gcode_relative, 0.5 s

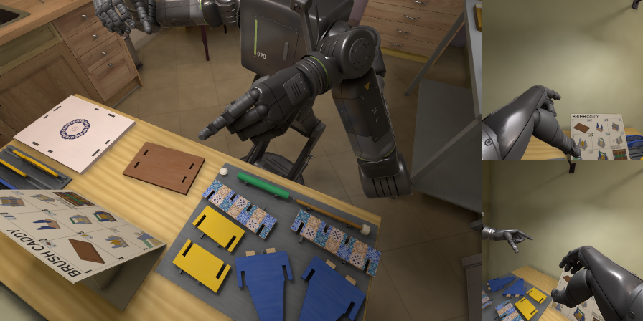R 397 -139 482, 15 69 -71, 77 37 53, 46, tips 15 17 124, 21 77 125, 4 78 126, -12 78 122, -28 80 109. L 471 184 464, 59 -61 -53, -81 -41 -42, 72, tips 15 12 123, 15 -106 124, 6 -43 75, -10 -40 66, -21 -39 59. Base. Camera 637 382 720, -42 -39 -82, -67 74 -1

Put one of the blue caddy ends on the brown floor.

T1 G91 G1 X2.3 Y32.2 Z-12.1 A-8.7 B-5.1 C17.7 S45.8
T2 G91 G1 X-11.1 Y64.3 Z-81.6 A11.0 B8.4 C-2.2 S71.3
